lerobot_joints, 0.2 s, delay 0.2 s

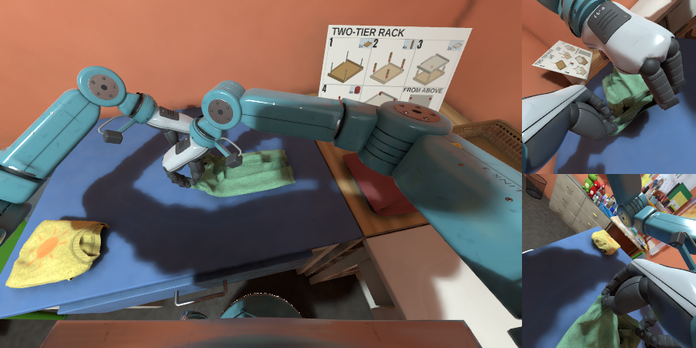R joints 90 0 -85 81 93 -56 -25, 429 168 866, -1 5 -100, -19 98 5, 0, tips 14 45 122, 19 58 125, 4 56 124. L joints 63 44 -42 98 85 -79 -34, 530 190 866, 0 0 -100, -29 96 0, 0, tips 15 -43 123, 21 -53 125, 3 -53 124. Torso joints 211. Base. Head 0 55. Camera 182 1 1253, 57 0 -82, 0 -100 0
{"right_j1.pos": 90.3, "right_j2.pos": -0.2, "right_j3.pos": -84.8, "right_j4.pos": 81.1, "right_j5.pos": 92.9, "right_j6.pos": -56.2, "right_j7.pos": -25.0, "right_grip.pos": 0, "right_thumb_x.pos": 14.0, "right_thumb_y.pos": 44.6, "right_thumb_z.pos": 121.6, "right_index_x.pos": 18.9, "right_index_y.pos": 57.6, "right_index_z.pos": 125.0, "right_middle_x.pos": 3.8, "right_middle_y.pos": 56.0, "right_middle_z.pos": 124.3, "left_j1.pos": 63.2, "left_j2.pos": 44.1, "left_j3.pos": -42.4, "left_j4.pos": 98.0, "left_j5.pos": 85.1, "left_j6.pos": -78.9, "left_j7.pos": -33.5, "left_grip.pos": 0, "left_thumb_x.pos": 14.8, "left_thumb_y.pos": -42.6, "left_thumb_z.pos": 122.6, "left_index_x.pos": 21.5, "left_index_y.pos": -53.2, "left_index_z.pos": 124.7, "left_middle_x.pos": 3.2, "left_middle_y.pos": -52.7, "left_middle_z.pos": 123.7, "t1.pos": 210.8, "forward.pos": 0.0, "left.pos": 0.0, "turn_left.pos": 0.0, "pan.pos": -0.1, "tilt.pos": 54.9}

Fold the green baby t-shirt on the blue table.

{"right_j1.pos": 90.1, "right_j2.pos": 11.2, "right_j3.pos": -79.6, "right_j4.pos": 90.4, "right_j5.pos": 97.5, "right_j6.pos": -57.9, "right_j7.pos": -28.0, "right_grip.pos": 0, "right_thumb_x.pos": 19.3, "right_thumb_y.pos": 70.0, "right_thumb_z.pos": 108.1, "right_index_x.pos": 19.8, "right_index_y.pos": 36.4, "right_index_z.pos": 115.1, "right_middle_x.pos": 4.6, "right_middle_y.pos": 46.1, "right_middle_z.pos": 119.4, "left_j1.pos": 72.1, "left_j2.pos": 34.8, "left_j3.pos": -46.6, "left_j4.pos": 95.5, "left_j5.pos": 80.6, "left_j6.pos": -84.4, "left_j7.pos": -24.7, "left_grip.pos": 0, "left_thumb_x.pos": 19.1, "left_thumb_y.pos": -70.9, "left_thumb_z.pos": 107.5, "left_index_x.pos": 19.1, "left_index_y.pos": -33.0, "left_index_z.pos": 114.5, "left_middle_x.pos": 4.6, "left_middle_y.pos": -44.5, "left_middle_z.pos": 119.5, "t1.pos": 210.7, "forward.pos": 0.1, "left.pos": 0.0, "turn_left.pos": 0.0, "pan.pos": -0.1, "tilt.pos": 54.9}
